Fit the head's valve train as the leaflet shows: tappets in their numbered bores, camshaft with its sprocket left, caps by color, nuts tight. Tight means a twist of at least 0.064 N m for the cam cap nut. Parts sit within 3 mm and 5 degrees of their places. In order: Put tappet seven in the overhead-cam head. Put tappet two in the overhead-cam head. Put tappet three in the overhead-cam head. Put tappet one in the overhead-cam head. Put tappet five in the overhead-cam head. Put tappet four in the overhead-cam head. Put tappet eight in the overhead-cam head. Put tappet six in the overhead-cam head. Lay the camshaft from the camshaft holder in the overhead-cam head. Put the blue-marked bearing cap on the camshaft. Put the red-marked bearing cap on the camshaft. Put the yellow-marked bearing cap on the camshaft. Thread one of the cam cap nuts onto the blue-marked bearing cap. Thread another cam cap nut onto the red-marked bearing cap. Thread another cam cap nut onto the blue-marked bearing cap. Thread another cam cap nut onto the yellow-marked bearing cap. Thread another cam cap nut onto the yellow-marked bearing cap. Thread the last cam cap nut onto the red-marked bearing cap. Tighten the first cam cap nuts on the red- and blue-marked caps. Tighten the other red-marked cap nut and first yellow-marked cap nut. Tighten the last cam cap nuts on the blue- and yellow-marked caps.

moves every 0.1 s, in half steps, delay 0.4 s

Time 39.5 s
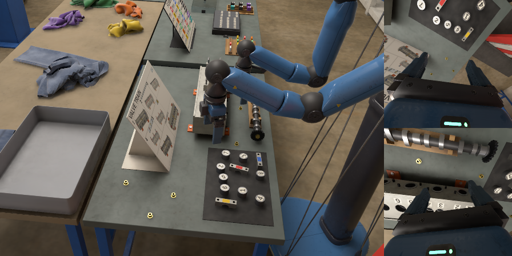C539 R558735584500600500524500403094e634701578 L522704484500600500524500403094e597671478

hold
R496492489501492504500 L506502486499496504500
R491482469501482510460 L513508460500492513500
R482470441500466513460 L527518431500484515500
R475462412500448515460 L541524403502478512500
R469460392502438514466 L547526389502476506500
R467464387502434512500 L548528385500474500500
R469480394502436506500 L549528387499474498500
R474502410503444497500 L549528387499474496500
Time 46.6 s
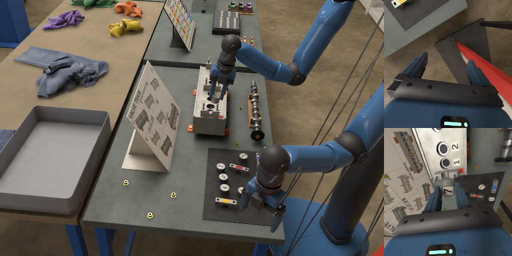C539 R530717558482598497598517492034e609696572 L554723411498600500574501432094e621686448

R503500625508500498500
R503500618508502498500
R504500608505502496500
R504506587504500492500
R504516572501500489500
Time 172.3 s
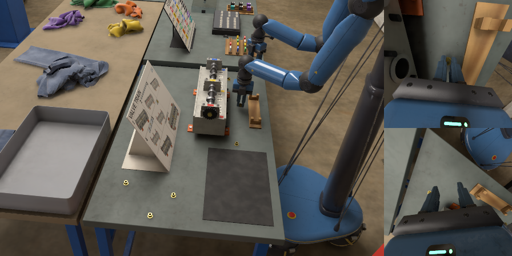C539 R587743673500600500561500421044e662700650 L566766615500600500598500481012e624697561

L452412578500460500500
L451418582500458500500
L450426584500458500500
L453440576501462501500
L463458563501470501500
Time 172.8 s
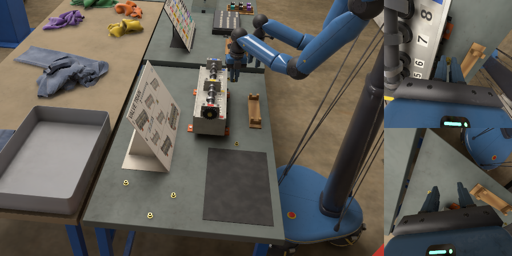C539 R587743673500600500561500421044e662700650 L557742631500600500600500508012e611688576

L476488542501480501500
L486510522501488501500
L493512507
L499504501501498499500
hold
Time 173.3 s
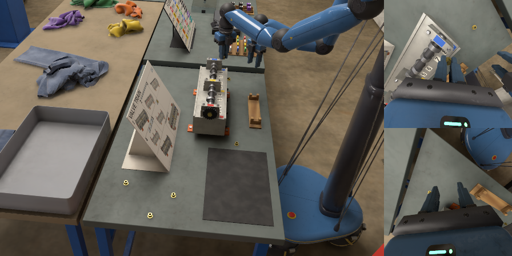C539 R587743673500600500561500421044e662700650 L543722654500600500589500547012e597668595

hold
L500504500
L500508500
L499510499
L500510497499508501500
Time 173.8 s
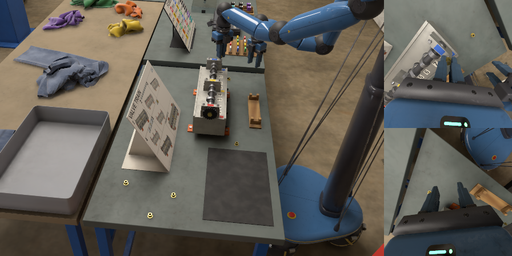C539 R587743673500600500561500421044e662700650 L541724657501600500586499552012e594663598

L501506499500548500500
L500502500500592500500
L500502500500612500500
L499502499500616500500
L499502499500616500500
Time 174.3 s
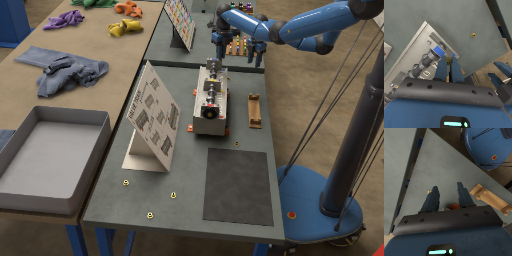C539 R587743673500600500561500421044e662700650 L541726657500600500587500550012e594663598

L499502499500616500500
L499502501500616500500
L499502501500616500500
L499502501500616500500
L499502501500616500500
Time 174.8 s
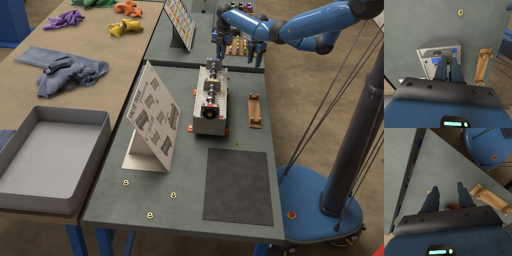C539 R587743673500600500561500421044e662700650 L541726657500600500589500454012e594663598

L499502501500616500500
L499502501500616500500
L499502501500616500500
L500502500500614500500
L500502500500616500500
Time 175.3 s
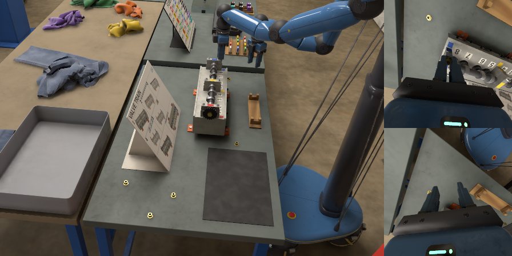C539 R587743673500600500561500421044e662700650 L541726657500600500499500400012e594663598

L500502500500616500500
L500502500500616500500
L500502500500616500500
L500502500500616500500
L500502500500616500500
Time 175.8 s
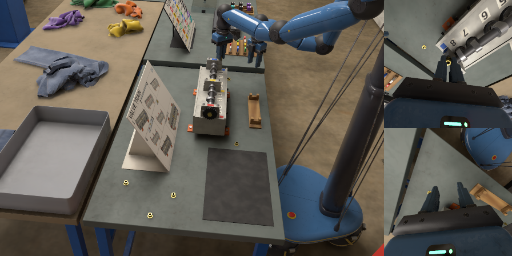C539 R587743673500600500561500421044e662700650 L541726657500600500416500446012e594663598

L500502500500616500500
L500502500500616500500
L500502500500616500500
L500502500500616500500
L500502500500616500500
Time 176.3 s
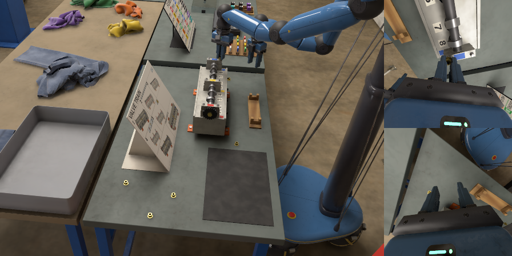C539 R587743673500600500561500421044e662700650 L541726657500600500414500550012e594663598

L500502500500610500500
L500502500500586500500
L500502500500556500500
L500502500500528500500
L500502500500510500500
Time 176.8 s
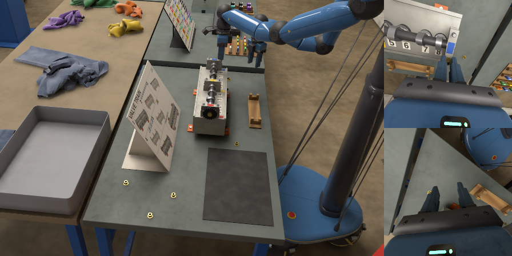C539 R587743673500600500561500421044e662700650 L541726657500600500517500599012e594663598

hold
hold
L500502500500498500515
L500502500500498500507
hold
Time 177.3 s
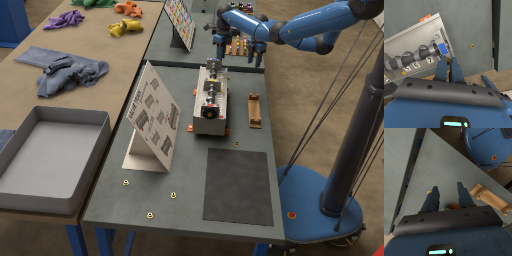C539 R587743673500600500561500421044e662700650 L541726657500600500560500580012e594663598

hold
hold
hold
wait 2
L501476496500498500500
L501458490500494500509
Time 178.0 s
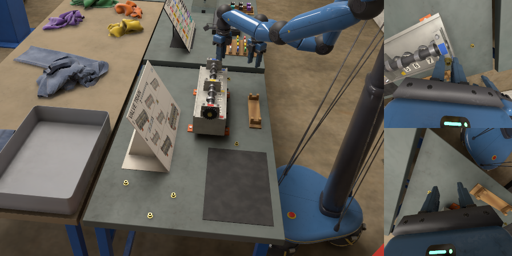C539 R587743673500600500561500421044e662700650 L541727657500600500560500580019e594663598

L504460471500478500500
L508474449500458500500
L511490419500434500500
L512502396500414500500
L516508383500404497500
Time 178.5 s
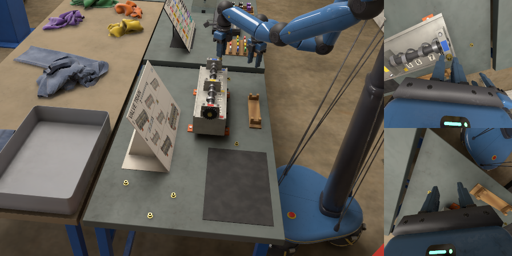C539 R587743673500600500561500421044e662700650 L541721656500600500557500583019e595665597

L517510379501400499500
L516514377504398504500
L516518380507398507500
L514522382507400504500
L514526382506402500500
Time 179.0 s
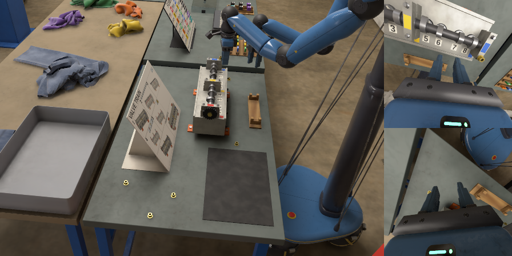C539 R587743673500600500561500421044e662700650 L544719630500600501488499599028e602681581

L514532382501402496500
L517538381498402493500
L517540384498404490500
L517542384498406490500
L516542386498406493500
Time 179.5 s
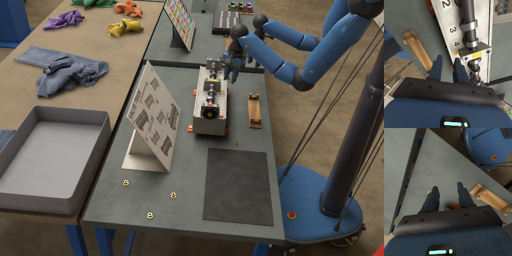C539 R587743673500600500561500421044e662700650 L548725598494600504413492548028e615695560

L515542393498410496500
L513540413499428499500
L510540434497446500500
L508554446497454500500
L507568450500458500500
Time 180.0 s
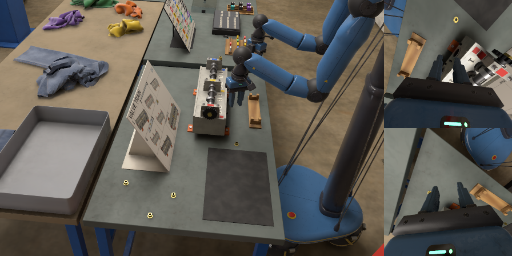C539 R587743673500600500561500421044e662700650 L553736566499600501408500461028e626699548

L505572461500470500500
L503570476500480500500
L502562489499490501500
L501548496499496501500
L501526499
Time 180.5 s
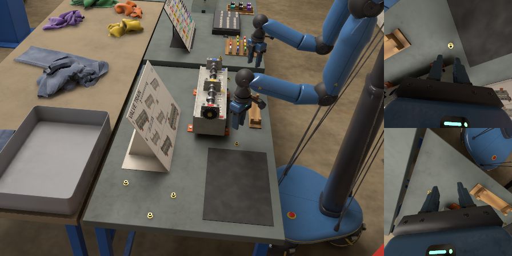C539 R587743673500600500561500421044e662700650 L555751549500600500437500422028e634701544

hold
hold
hold
L501514501500506500500
L503530503500512500500
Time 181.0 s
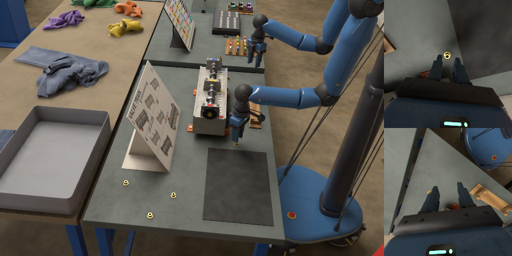C539 R587743673500600500561500421044e662700650 L556764547500600500443500418028e635701543

L501534501
L500530500
L500518500
hold
hold
L501500499500500500479
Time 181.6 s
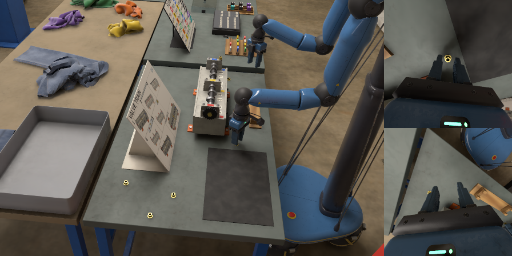C539 R587743673500600500561500421044e662700650 L556769547500600500438500421028e635701543

hold
hold
hold
hold
hold
hold
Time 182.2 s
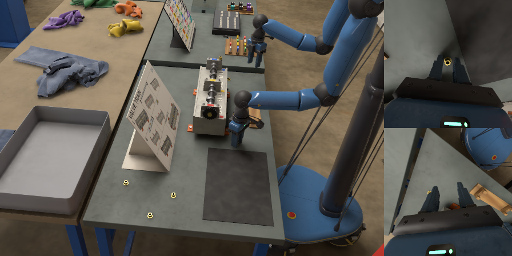C539 R587743673500600500561500421044e662700650 L556771547500600500439500421020e635701543

hold
L500474500
L499446501
L497416503500492500500
L493396502500480500500
L482394505500448500500
L468402509500416497500
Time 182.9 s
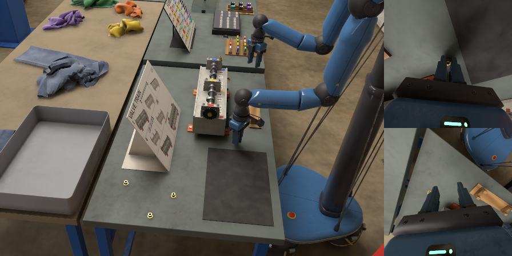C539 R587743673500600500561500421044e662700650 L556769547500600500439500421012e635701543

L460418512500400497500
L457434512500394500500
L457442512503392505500
L457444512506392511500
L457448512508392512500
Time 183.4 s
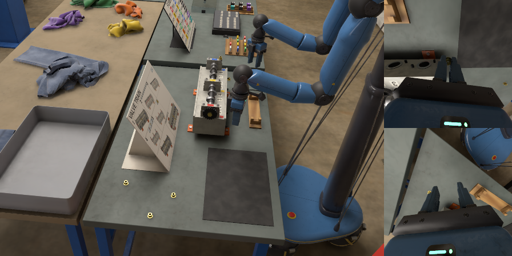C539 R587743673500600500561500421044e662700650 L552744548500600499472499404012e630700544

L455452514508392512500
L455460514509392508500
L458472514513392504500
L460486512511392499500
L460496512511392497500
